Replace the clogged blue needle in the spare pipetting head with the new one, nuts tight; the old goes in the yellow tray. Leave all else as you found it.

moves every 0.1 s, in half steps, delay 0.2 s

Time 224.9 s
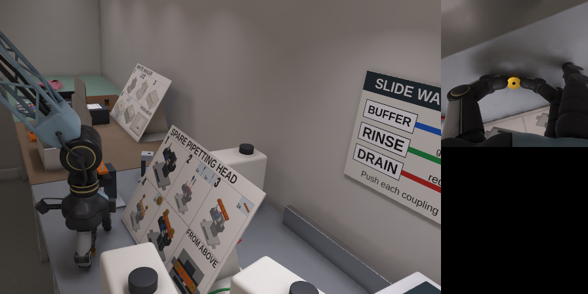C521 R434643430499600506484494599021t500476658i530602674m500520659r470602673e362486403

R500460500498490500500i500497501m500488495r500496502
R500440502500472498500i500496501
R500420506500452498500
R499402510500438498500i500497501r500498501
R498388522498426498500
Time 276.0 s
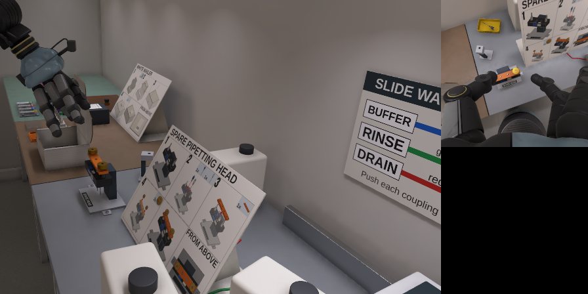C521 R414570480559579516518506402070t500452674i530624657m500545677r470625657e289437450

R484506493496492496500
R492502497498496498500
hold
hold
hold
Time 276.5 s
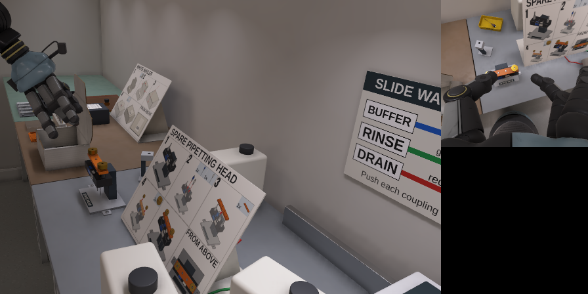C521 R411571479561578517523503403070t500452674i530624657m500545677r470625657e288437447

hold
hold
hold
hold
hold
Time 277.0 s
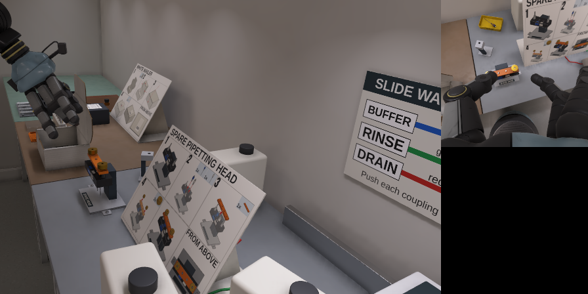C521 R411571479561578517523503403070t500452674i530624657m500545677r470625657e288437447

hold
hold
hold
hold
hold
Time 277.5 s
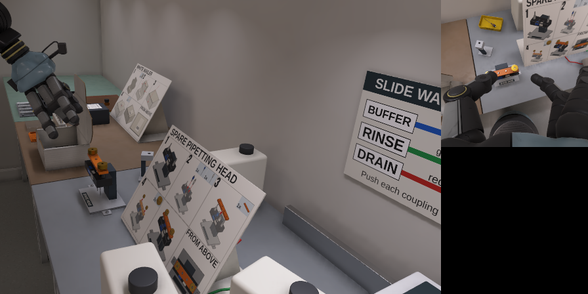C521 R411571479561578517523503403070t500452674i530624657m500545677r470625657e288437447

done
